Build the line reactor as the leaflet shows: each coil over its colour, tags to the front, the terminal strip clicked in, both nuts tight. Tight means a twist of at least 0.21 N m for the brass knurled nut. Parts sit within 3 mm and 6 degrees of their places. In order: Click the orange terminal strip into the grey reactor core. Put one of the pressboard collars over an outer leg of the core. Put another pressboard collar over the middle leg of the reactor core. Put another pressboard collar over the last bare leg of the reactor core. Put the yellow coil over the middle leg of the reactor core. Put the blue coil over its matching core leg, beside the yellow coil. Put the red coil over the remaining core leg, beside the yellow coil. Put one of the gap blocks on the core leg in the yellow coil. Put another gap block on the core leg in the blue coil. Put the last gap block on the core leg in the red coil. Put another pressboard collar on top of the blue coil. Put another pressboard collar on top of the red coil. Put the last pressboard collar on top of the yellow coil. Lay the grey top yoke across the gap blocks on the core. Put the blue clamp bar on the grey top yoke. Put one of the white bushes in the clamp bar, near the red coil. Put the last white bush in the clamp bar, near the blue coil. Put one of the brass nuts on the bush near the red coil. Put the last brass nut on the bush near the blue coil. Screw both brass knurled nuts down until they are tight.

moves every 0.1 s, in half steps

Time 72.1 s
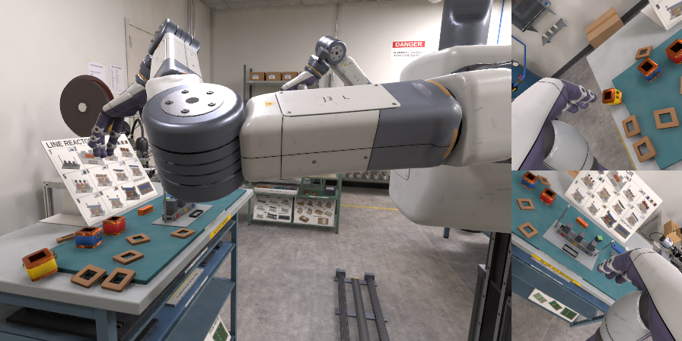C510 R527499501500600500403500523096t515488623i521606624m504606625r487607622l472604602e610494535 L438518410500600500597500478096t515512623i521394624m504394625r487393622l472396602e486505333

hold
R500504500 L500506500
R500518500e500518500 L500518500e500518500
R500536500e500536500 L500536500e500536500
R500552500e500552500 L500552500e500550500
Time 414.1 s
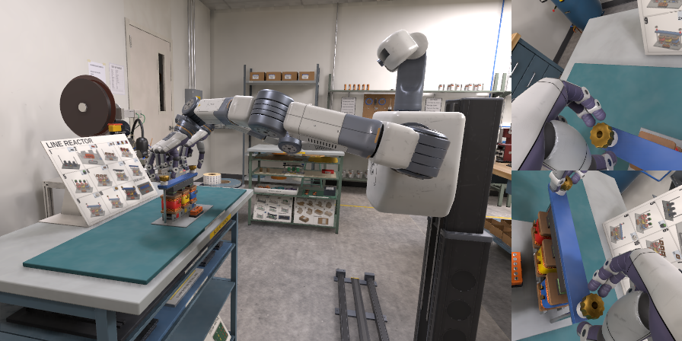C510 R441547544500600500423499437038t515520625i523573625m506574625r491540565l479539559e535522571 L430546492500600500582500558038t515480625i524427625m506427625r490460566l478461559e509498446

hold
R500500500
Rt500506500i500494500m500494500 Lt500494500i500505501m500505501
Rt500512500i500488500m500488500 L499502502t500488500i500511501m500511501
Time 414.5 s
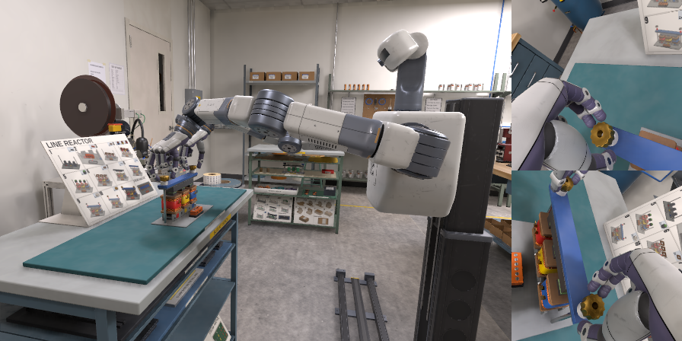C510 R441547544500600499423500436031t515524625i523570625m506570625r491540565l479539559e535522571 L430546492500600500582500557032t515476625i524430626m506430626r490460566l478461559e509498446

R502498501503502500500t500504499i500498499m500498499 Lt500494500i500506500m500505500
R502498501503506500500t501515496i499493498m500494497r500500499l500500499 L500502500499506502500t501490497i499505498m500504498r500500499
R502498501503516500500t503528489i498487495m500487494r500500497l500500497 L502502501500516500500t502477492i498510496m500510495r500500497l501499498
R500500500500548500500t504535485i498481494m499482493l501500497 L500500500500548500500t503469487i498515495m500515494
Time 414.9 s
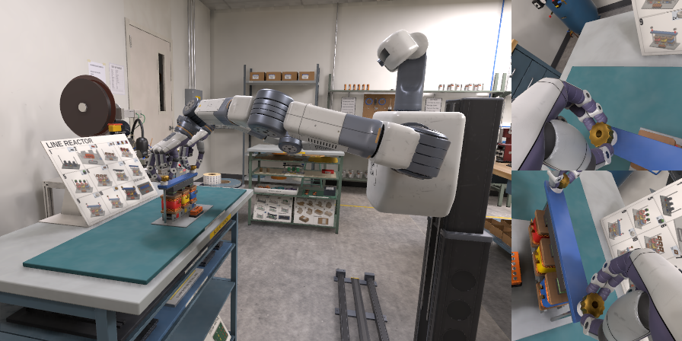C510 R441547544500600501419501442021t515530623i524566625m506567624r491540563l479539557e536522571 L430547493500600500586500552022t516470624i523433625m506433625r490460564l479460558e509498445

R500500500500582500500r500500497e518508534 L498500499500580500500t502476491i499513496m500512495r500500497l501499497e487484400
R500498497500604500500t504534485i497481494m499482493r500500497l501501498 L500498497500604500500t502474490i499514496m500514495r500500497
R498500499500610500500m500483493l500500498 L500500497500612500500t503470488i498516495m499515494r500500497l500500498
R498500499500610500500r499500497l500500498 L498500499501612498500t503467485i497517494m499517493r500500497l500500498
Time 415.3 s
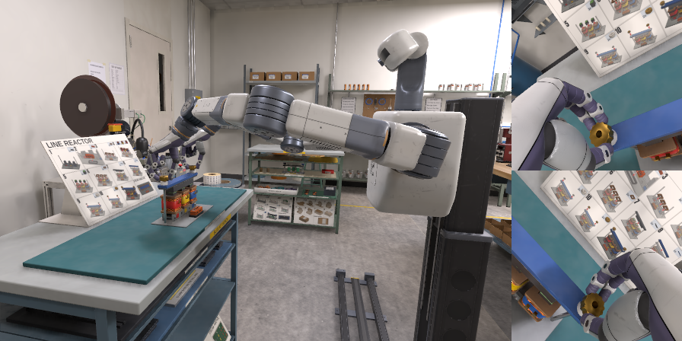C510 R441547544501600500400501504020t515530624i524566625m505565624r491540560l479540555e538523576 L430547492500600499599500488021t516470624i524434625m506434625r490460560l479460555e507497426

R500500500500608500500t504533485l500500498 L498500499503608500500t503465484i497518494m499518492l500500498e493536435
R499500502500604500500t503532486i497482494m500484494r500501497l500501498 L498500499503602500500t503466485r500499497l500499498
R499500502500600500500 L497500500502598501500i497517494l500499498
R499498502502592501500 L497500500502590501500
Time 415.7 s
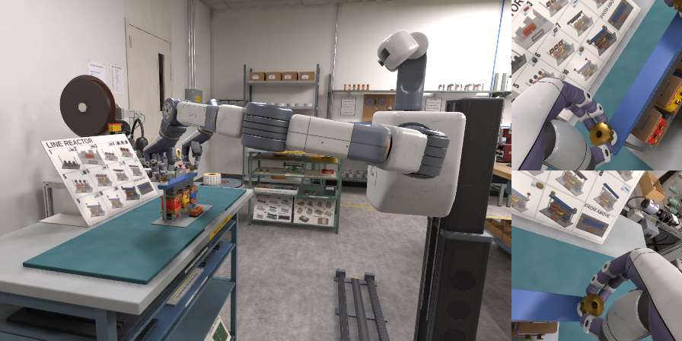C510 R441546543501600499424501566020t515530624i523566625m505565625r490541557l479540552e533520566 L430547492500600500571500429021t516470624i524435625m506434625r490459557l479459552e505505418

R500500500503578500500t503530487i498484494m500486494r499501499l500501499 L499500502500578500500t503468486i497516494m500516493r499499499l500499498
R502500501501556498500t503529488i498484495 L499500502500558500500
R502498501500530500500i498485495m500487494r500501499l500501499 L499500502500532500500t502469487i498516495m499515494r500499499
Rt502528488r500502499
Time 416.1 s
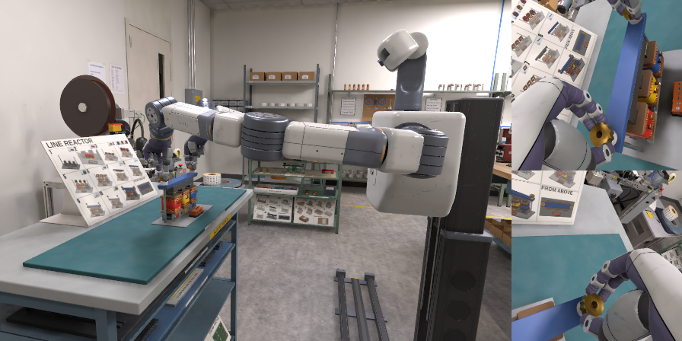C510 R441546543500600500450500587020t516530624i524566625m505565625r490542556l478542551e529517553 L430547492500600500543500410021t517470624i523434625m506435625r490458556l478458551e505510424

R502500501500502500500t502528489 L502500501500502500500
Lt500469487i498515495m500514494r499499499
Lm501513494
Rt501524491i498487496m500489496 Lt500476491i499511496m501510496r500499500
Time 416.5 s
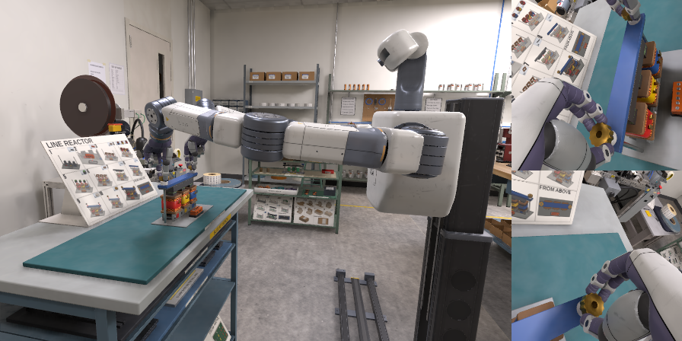C510 R441547543500600500451500587020t516530624i524566625m505565625r490543556l478542551e529517553 L430547492500600501543501410021t516470624i523434625m506434625r490457556l478458551e504510424

R500500503500496500500t500510497i499495498m500495498 L499500502500498500500t500490498i500505499m500505499
R500500503500492500500t500499500i500501500m500501500 L499500502500494500500t501501500i500499500m499500500r500501500
R502500501500478500500t500498500i500503500m500503500e505502531 L499500502500480500500t501502500i499497500m499498500r500501500
R500500500498462499500t500496500i500505500m500505500 L500500500500462500500t501504500i499495500m499496500e501484469
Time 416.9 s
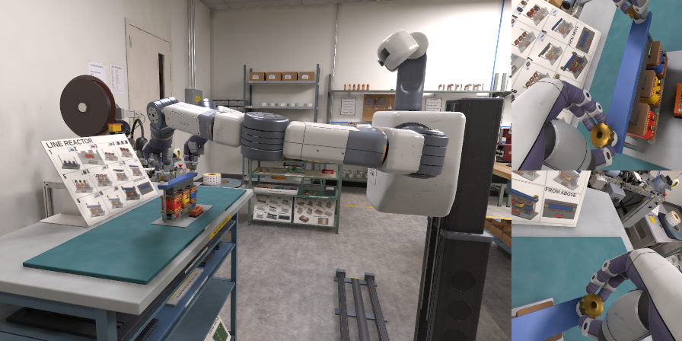C510 R441546544500600500444500583026t516527624i524568625m505568625r490543556l478542551e530517555 L430547492500600500550500413026t516473624i523432625m505432625r490458556l478458551e505510423

R502500501498438499500t499492500i500508500m500508500r500498504l501498502 L502500501500440500500t500508500i500492500m500492500r500500503l500502503
R502500501498418499500t499492500i500504500m501505500r500499503l501498503 L502500501500420500500t499507500i501495500m501495500r500501503l500501503
R502500501500406500500t499496500r500498506l500498505 L503500503500408500500t499504500i501498500r500502507l501502506e507448495
R502500501499400502500r500499505 L502498501500400500500r500501505l501501503
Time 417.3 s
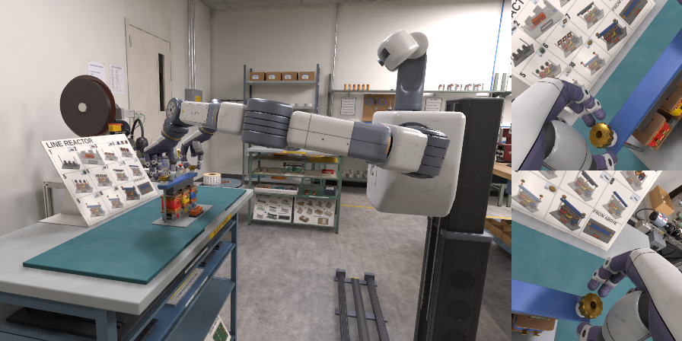C510 R441546544501600501410501543039t515520624i524573625m506574625r490541561l478539555e534520568 L430547492500600500587500450039t516480624i524426625m506427625r490460562l479460556e506503417

R502502501497396500500r500500504e531518559 L502498501500396500500r500500504
R502500501497394500500r500500502l501500502 L500500503500394500500t499499500r500500502l500500502
R500500500497394500500r500500502 L500500503500394500500r500500502
R500500500497396500500l500500502 L500500503500396500500r500500502
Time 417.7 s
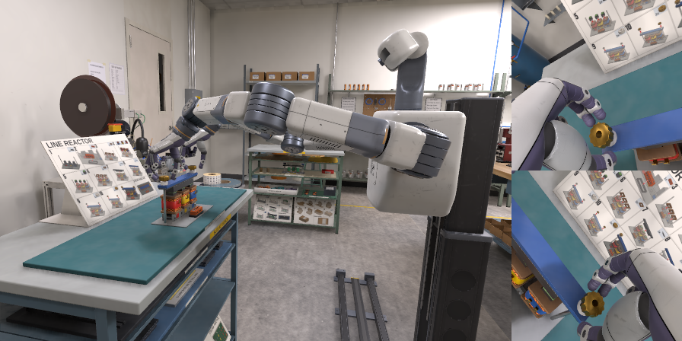C510 R442547544501600501403501476039t515520624i524573625m506574625r490541565l479539558e538523576 L430547492500600500599500516038t515480624i524426625m506427625r490460565l478461558e507496428

R497498500499406502500r500500502l500500502 L499500502500406500500l500500502
R497498497499426502500 L500502503498426499500
R498500499499452502500 L503502500498452499500
L503500500498476499500
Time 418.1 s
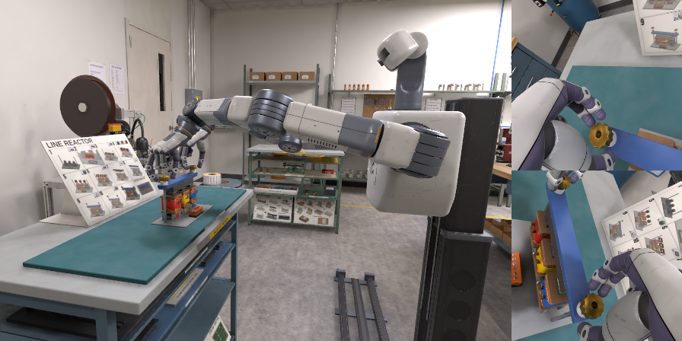C510 R441546544500600500422500437039t515520624i524573625m506574625r490541566l479539560e536521571 L430547493500600500583500556038t515480624i524426625m506427625r490460566l478461559e509498445

L501500498
hold
R500500500500500500500
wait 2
Rt500506500i500494500m500494500 Lt500493500i500507500m500507500
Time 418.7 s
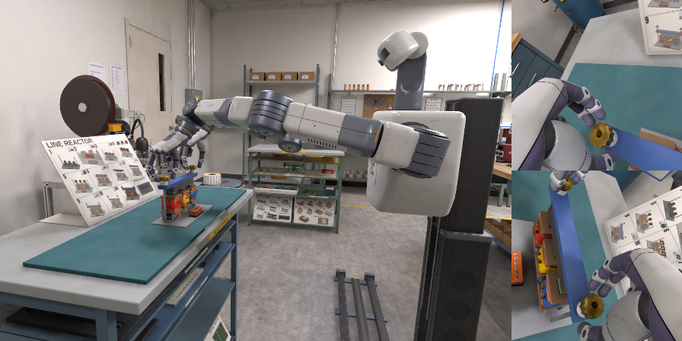C510 R441546544500600500423500436039t515520624i524573625m506574625r490541566l479539560e535521571 L430547493500600500582500558038t515480624i524426625m506427625r490460566l478461559e509499447

R502500501t500511500i500489500m500489500 L502498501500502500500t500488500i500511500m500512500
R502502501500506500500t500511500i500490500m500489500 L502498501500506500500t500497500i500503500m500502500
R502502501500516500500t501507498i499497499m500498499r500500499l500500499 L500498500500516500500t501491498i499504499m500503498r500500499l501500499e499486477
R502502501501548498500t502520493i498492497m499492496r500500497l501500498 L500500500500548500500t502478492i498510496m500510495r500500497l501500497
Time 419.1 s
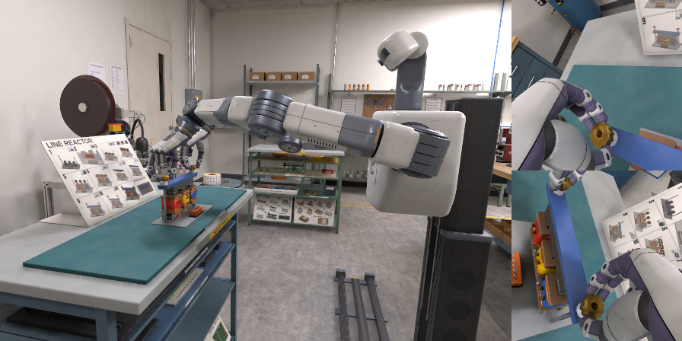C510 R441546544500600500420500440024t514527624i524566626m506567626r490541566l478539559e536522572 L430547493500600500584500554025t515472624i524432625m506432625r490460566l479461559e509498445

R502502501501582498500t504533486i497486494m499486492l501500497 L500500500500582500500t504466485i497518494m500517493
R500500500500606500500t505532486i497483494m499483492r500500497e516500527 L500498497501606498500t504466485r500500497l500500497e487494382
R498500499502612501500t504533485i497480493m500481492r500500497l501500497 L498498499501612498500t504466484i498519494m499517493r500500497
R499500502500610500500r500500497 L500498500501610498500r500500497l501499498
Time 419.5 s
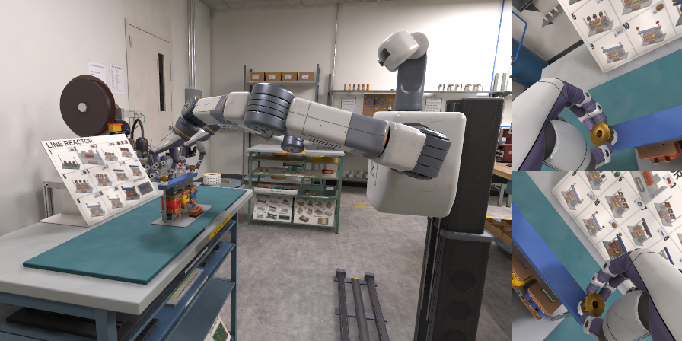C510 R442547544501600500400501495021t516531623i524566625m506566624r490541562l479539556e538523576 L430547492501600499600499496021t516470624i524433625m506435624r490460562l479461556e507497426

R499500502500606500500r500500497l500500498 L499498502502606501500t503466484i498520493r500500497l501499498e492534440
R499500502500604500500r500500497l500500498 L497498500503602500500r500500497l500499498
R499500502502600501500 L499498502502600501500t502467485i497518494l500500498
R499500502502592501500r500501497l500501498 L499500502500592500500t502468486i496517495m501515494r500499498l500500498
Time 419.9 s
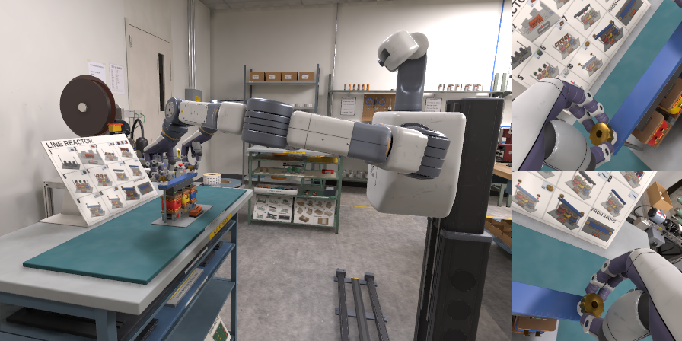C510 R441547543500600500424500566021t516530624i524565625m507566624r490541558l479539553e532519562 L430547492500600500570500429020t516469624i525435625m505435624r490460558l479460553e505507419

R499500502500576500500 L499500502500578500500
R500500503500556500500 L500500503500558500500t501470487i497516495m500514494l500499499
R500500503500530500500t503533485i497482494m499483493r499501499l500501499 L500500503500532500500t500472488i497515494m500513494r499499499
Lt500473489i497514495m500512495
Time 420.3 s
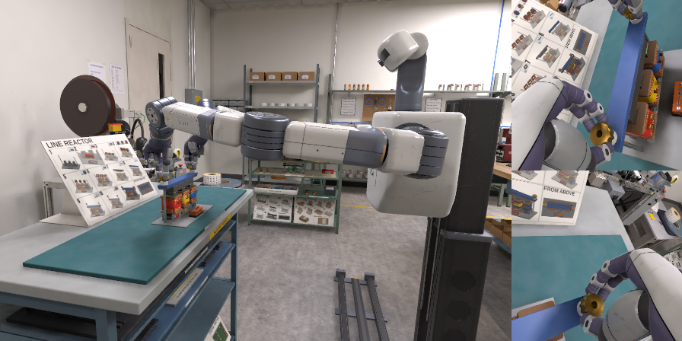C510 R441547543500600499449501586021t515530624i524565625m507566625r490542557l479540551e529516554 L430547492500600500543500410020t517470624i524434625m505435624r490459557l479459551e505510424

Lr499499499
R502500501500500500500t503532486i497483494m499484493r500501499l500501500 Lt500472488r500498499
Lt500471488i498515495
Rt502527490i497486496m499487495 Lt500475491i498513496m500511496r500499500
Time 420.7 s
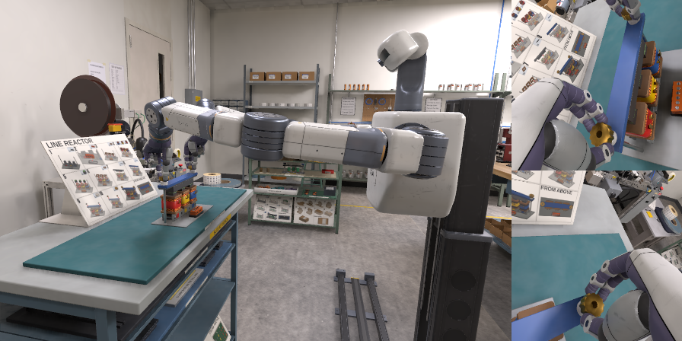C510 R441547543500600500450500586021t516530624i525565625m507566625r490543556l478542551e529516553 L430547492500600500543500410020t516470624i524434625m506435624r490457556l478459551e505510424

R500500503500498500500t501512497i499494499m500494498 Lt500489497i499505499m500505499r500501500
R500500503500494500500t500499500i500501500m500501500r500499500l500499500 L500498503500494500500t500501500i500499500m500499500
R500500503500480500500t500497500i500502500m500503500 L500500503500480500500t500502500i500497500m500497500
R502500501500462500500t499496500i500504500m500505500e513506549 L502500501498462499500t500504500i500495500m500495500e504482469
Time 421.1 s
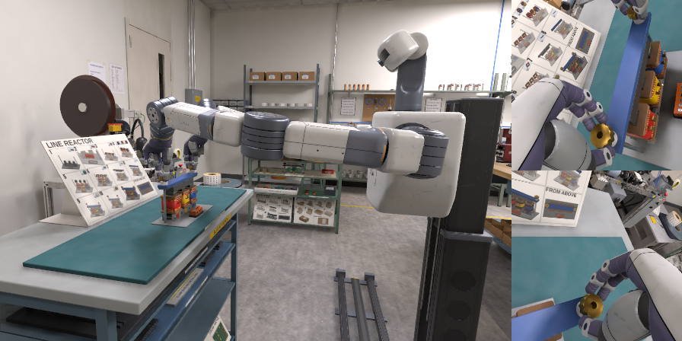C510 R441547544500600500443500582026t516527624i525568625m506568625r490542556l478541551e530517555 L430547492500600501550501413026t516474624i524432625m505433625r490458556l478459551e505509423

R502500501500438500500t499492500i499508500m500507500r500498502l501499503 L502500501497440500500t500508500i499492500m500492500r500500503l500501501
R502502501498420499500i499505500m500504500r500499506 L502500501499420502500t499508500i499496500m501495500r500501504l500502505
R502502501498406499500t500496500r500499505l501499506 L503500503500406500500t499504500r500503505
R500500500498398499500 L502500501501400498500t499500500r500501505e510448516
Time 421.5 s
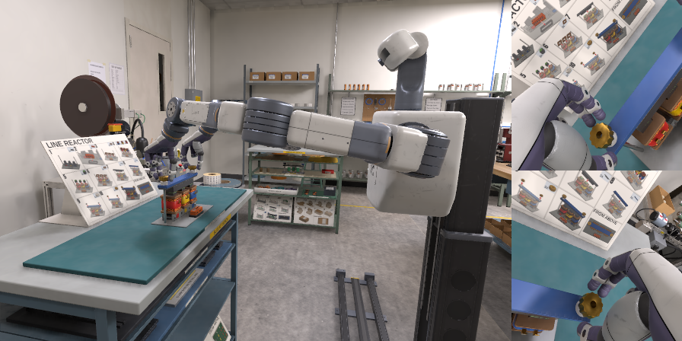C510 R441547544501600501410501543038t515520624i524573625m507573625r490540561l479540556e534520568 L430547492500600500587500450039t515481624i523427625m506427625r490460561l478461556e506503418

R501500498497396500500r500500502l500499504 L500500503500398500500r500500504l501500502
R502500501497394500500r500500502l500500502 L499500502500394500500r500499503
R502500501497396500500r500500502l500500502 L500500503500394500500r500500502l500500502
R499500502499396502500r500500502 L502500501500394500500r500500502l500500502e511492603
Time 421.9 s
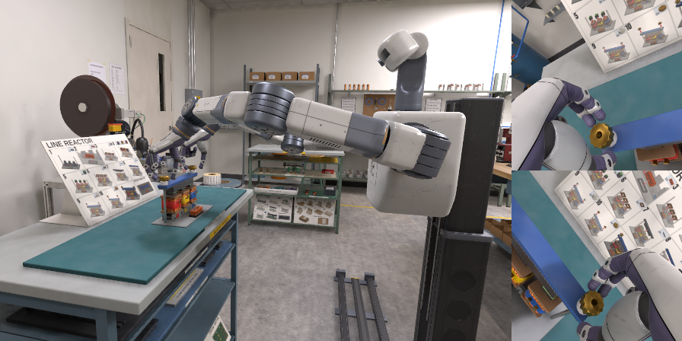C510 R442547544501600501403502476039t515520624i524573625m507573625r490540564l478539559e538523576 L430547493500600500599500516038t515480624i523427625m506427625r490460565l478461558e507496428

R498500499499408502500r500500502 L502500501500408500500
R498498499499424502500r500500502 L502498501500426500500
R498498499499452502500 L502500501498452499500
hold
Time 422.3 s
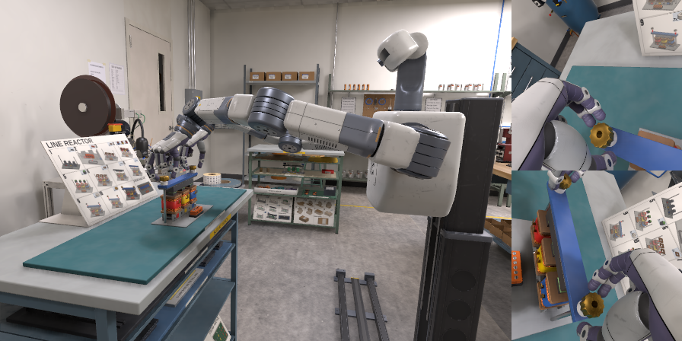C510 R441547544500600500423500437039t515520624i524573625m507573625r490540566l478539560e536521571 L430546493500600500583500556038t515480624i523427625m506427625r490459566l478461559e509497445

R501500498500494500500 L501502498
hold
hold
Rt500507500i500493500m500494500 Lt500493500i500506500m500506500
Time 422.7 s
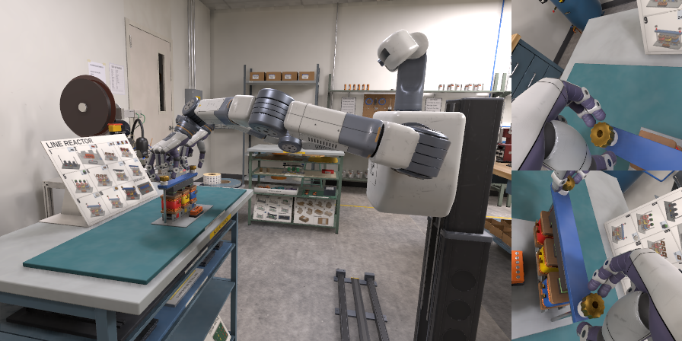C510 R442546544500600501423500436038t515520624i524573625m507573625r490540566l478539560e535521571 L430546492500600500582500557037t515480624i523427625m506427625r490459566l478461559e509498447

R499502502498502499500t500511500i500488500m500489500 Lt500488500i500511500m500511500
R499502502498506499500t500511500m500490500 L500500500500506500500t500495500i500505500m500505500
R500500500500516500500t500505499i499498499m500498499r500500499l501500499 L500500500500516500500t501493498i500502499m500502499r500500499
R502502501500546500500t502519494i498493497m499493496r500500497l501500497 L502502501500546500500t502480493i499508497m499507496r500500497l500500498e492484437
